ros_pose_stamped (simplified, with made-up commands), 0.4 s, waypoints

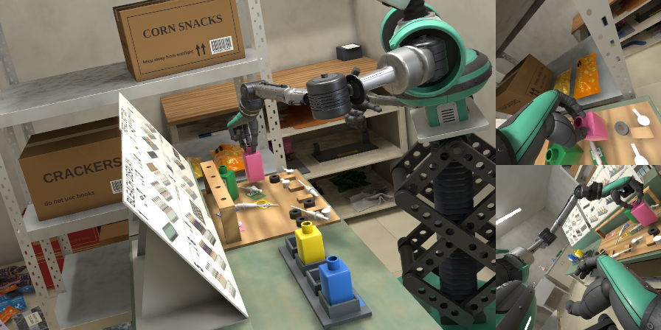R 197 -6 183, -59 80 -1, 80 59 -1, 51, tips 15 14 124, 24 80 126, 6 80 125, -10 40 66, -21 39 60. L 563 62 139, 0 1 -100, -68 73 0, 17, tips 14 -30 124, 25 -60 126, 6 -63 125, -10 -40 62, -21 -40 55. Base. Camera 183 1730 707, 22 -91 -34, -97 -17 -17
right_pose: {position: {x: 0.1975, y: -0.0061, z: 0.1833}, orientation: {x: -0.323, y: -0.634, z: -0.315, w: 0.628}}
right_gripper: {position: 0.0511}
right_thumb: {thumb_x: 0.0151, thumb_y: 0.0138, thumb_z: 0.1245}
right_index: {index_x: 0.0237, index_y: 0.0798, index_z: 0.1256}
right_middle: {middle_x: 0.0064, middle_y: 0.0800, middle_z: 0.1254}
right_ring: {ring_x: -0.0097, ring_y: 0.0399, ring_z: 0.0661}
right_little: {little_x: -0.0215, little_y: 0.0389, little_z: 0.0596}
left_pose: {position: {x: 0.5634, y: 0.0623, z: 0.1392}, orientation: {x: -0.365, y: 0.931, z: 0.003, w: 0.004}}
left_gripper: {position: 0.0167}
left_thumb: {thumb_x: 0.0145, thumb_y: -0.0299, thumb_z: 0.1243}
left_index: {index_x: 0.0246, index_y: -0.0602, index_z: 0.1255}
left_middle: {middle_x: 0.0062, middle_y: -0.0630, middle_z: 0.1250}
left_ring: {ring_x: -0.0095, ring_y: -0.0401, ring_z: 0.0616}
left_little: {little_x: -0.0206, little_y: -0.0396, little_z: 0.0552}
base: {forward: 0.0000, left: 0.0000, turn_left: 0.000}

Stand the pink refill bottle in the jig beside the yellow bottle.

right_pose: {position: {x: 0.1972, y: -0.0054, z: 0.1833}, orientation: {x: -0.325, y: -0.636, z: -0.315, w: 0.625}}
right_gripper: {position: 0.0510}
right_thumb: {thumb_x: 0.0154, thumb_y: 0.0134, thumb_z: 0.1245}
right_index: {index_x: 0.0237, index_y: 0.0800, index_z: 0.1256}
right_middle: {middle_x: 0.0059, middle_y: 0.0794, middle_z: 0.1254}
right_ring: {ring_x: -0.0097, ring_y: 0.0400, ring_z: 0.0661}
right_little: {little_x: -0.0214, little_y: 0.0392, little_z: 0.0598}
left_pose: {position: {x: 0.5248, y: 0.1552, z: 0.1641}, orientation: {x: -0.198, y: 0.980, z: 0.002, w: 0.002}}
left_gripper: {position: 0.0028}
left_thumb: {thumb_x: 0.0164, thumb_y: -0.0437, thumb_z: 0.1205}
left_index: {index_x: 0.0233, index_y: -0.0535, index_z: 0.1236}
left_middle: {middle_x: 0.0062, middle_y: -0.0582, middle_z: 0.1231}
left_ring: {ring_x: -0.0095, ring_y: -0.0401, ring_z: 0.0587}
left_little: {little_x: -0.0206, little_y: -0.0397, little_z: 0.0525}
